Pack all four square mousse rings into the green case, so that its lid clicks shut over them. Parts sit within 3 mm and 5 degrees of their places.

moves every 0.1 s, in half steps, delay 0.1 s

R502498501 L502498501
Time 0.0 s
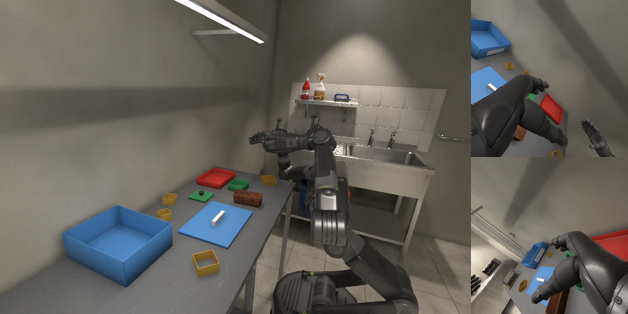C518 R539580585476511404403496523096t515488623i521606624m504606625r487607622l472604602e597651636 L545557494483517597597486519096t515512623i521394624m504394625r487393622l472396602e570599396

R504494500e505494503 L504494500
R505482498e520478510 L507484499e509486496
R507468499501500503500e529462513 L510470498501500503500e517472493
R507456499e536448509 L510458498e521460490
R507450499e535440507 L507452499e522448491
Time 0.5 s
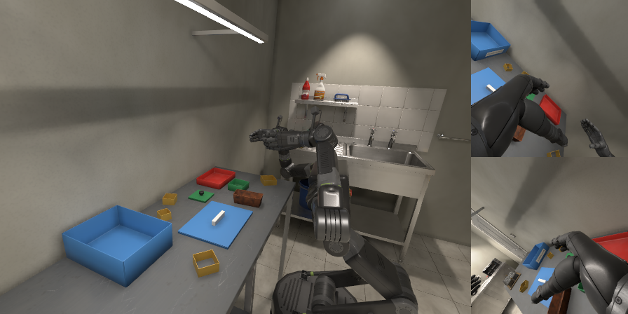C518 R540576585476512404403495523096t515488623i521606624m504606625r487607622l472604602e600647638 L546553493483516597597487519096t515512623i521394624m504394625r487393622l472396602e572596395

R504442500e529432506 L503442499e527440491
R502448501e524440501 L500448500e524444492
R502452501e521444499 L502452501e522446493
R499460502e522452498 L502458501e517452493
R499460502e520452497 L499458502e517452493
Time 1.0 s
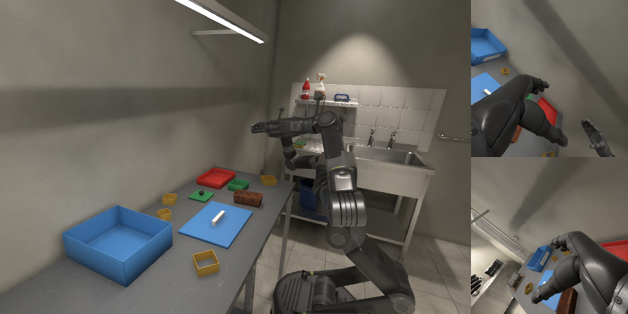C518 R541562585476512404403495523096t515488623i521606624m504606625r487607622l472604602e607631639 L547539493483516597597487519096t515512623i521394624m504394625r487393622l472396602e578582393

R499458502e520450497 L499456502e517450493
R499456502e517448498 L499456502e516448495
R499458502e517452498 L499458502e514452494
R499460502e515452497 L499460502e513452496
R499460502e515452497 L499458502e513450496
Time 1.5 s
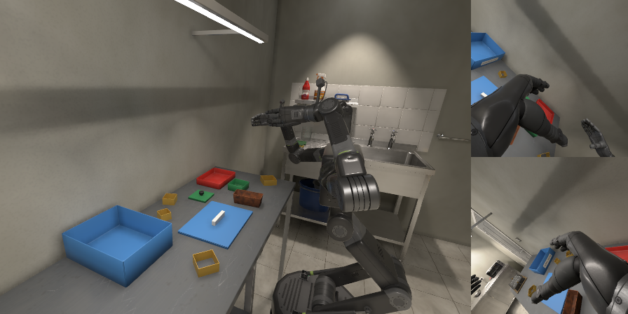C518 R541551585476512404403495523096t515488623i521606624m504606625r487607622l472604602e612618638 L547529493483516597597487519096t515512623i521394624m504394625r487393622l472396602e582569391

R499458502e514450498 L499456502e513448496
R498456504e514448498 L498456504e513448496
R498456504e513448500 L496456503e513448496
R498458504e513448500 L496456503e513448498
R498462504e513452500 L496458503e511450497
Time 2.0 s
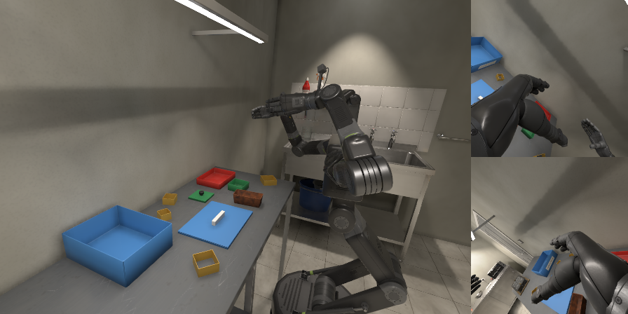C518 R540541585476512404403495523096t515488623i521606624m504606625r487607622l472604602e616605637 L546519493483516597597487519096t515512623i521394624m504394625r487393622l472396602e586556390

R498466504498500499500e516456499 L496466503499500497500e506456497
R497478501e515466501 L498478504e502468496
R497492501e512482504 L499490502
L497496501
hold
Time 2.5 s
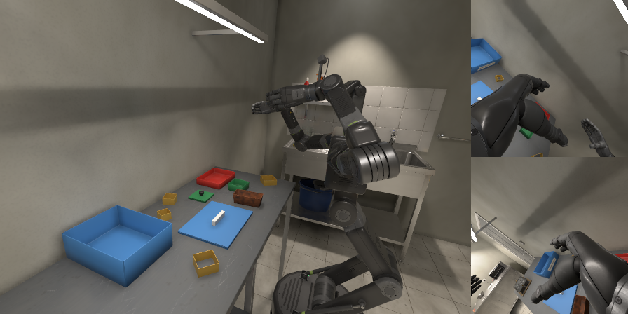C518 R540535585476511403403496523096t515488623i521606624m504606625r487607622l472604602e619596638 L546512494484517597597486519096t515512623i521394624m504394625r487393622l472396602e587547390

hold
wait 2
R499498502m500499500
Ri498500500m500488501r500494501l500499500
Ri496500500m500457488r500467498l502482507
Ri495500500m502443464r502439474l505451500
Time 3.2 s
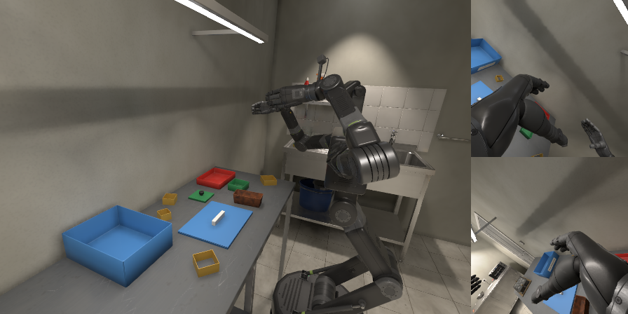C518 R540535585476511403403496523096t515488623i520606624m504597626r487601622l472602603e619596638 L546512494484517597597486519096t515512623i521394624m504394625r487393622l472396602e587547390

Rm502459455r502447453l507439474
Ri498500500m502483468r504473453l505459452
Rr502494474l503487463
Rm500498493r500499492l500500483
Rr500500495l500501494
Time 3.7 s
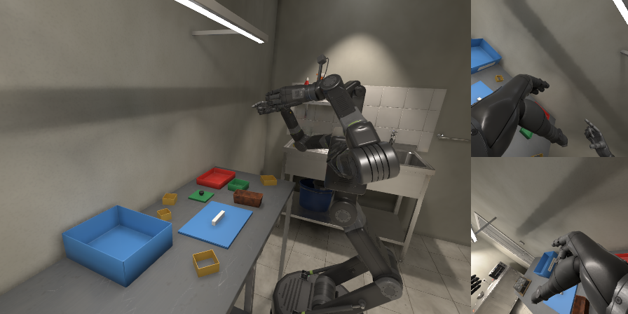C518 R540535585476511403403496523072t515488623i515605624m506544579r490540570l479538564e619596638 L546512494484517597597486519096t515512623i521394624m504394625r487393622l472396602e587547390

Rm500500497
R502496496496498498500r500500498
R505490487488496496500e502496501
R508484477477490492500e504492505
R509478469468486488500e506492505
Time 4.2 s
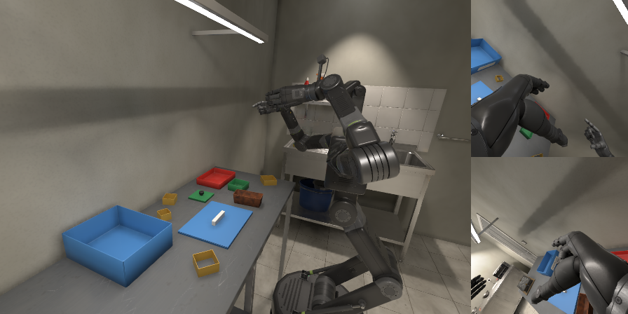C518 R540533583479506402402499521072t515488623i515606624m506544574r490540567l478539559e619595638 L546511494484517597597486519096t515512623i521394624m504394625r487393622l472396602e587547390

R513472462457482482500e506492505
R515466458448478475500e508490506
R516466461438474468500e510490507
R514464464429472459500e512490508
R508468472422470451500e512488508
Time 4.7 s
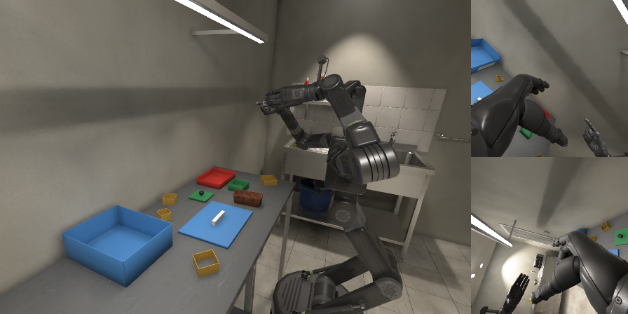C518 R544525574493471405402521501072t515488623i515606624m506544574r490540567l478539559e621593640 L546511494484517597597486519096t515512623i521394624m504394625r487393622l472396602e587547390

R497474485414468440500e513486509
R483486498408468430500e515486510
R468502510401468422500e517486511
R451526524396472414500
R441554535393476406500 L501498503
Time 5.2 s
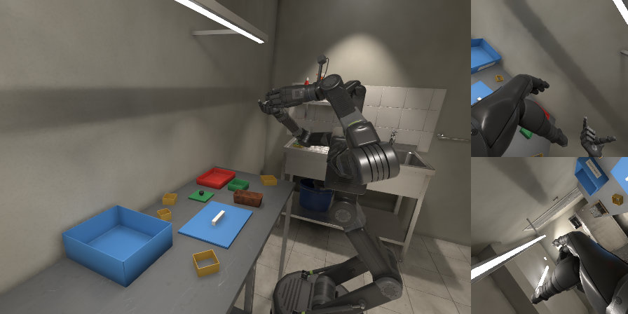C518 R540519573474414457437549440072t515488623i515606624m506544574r490540567l478539559e625589642 L546512493484517597597486519096t515512623i521394624m504394625r487393622l472396602e587547390

R435584543391480403500
R436616550388488399500
R442648551388498399500
R461672550391510398500e520486508
R483688545395520403500e523480512
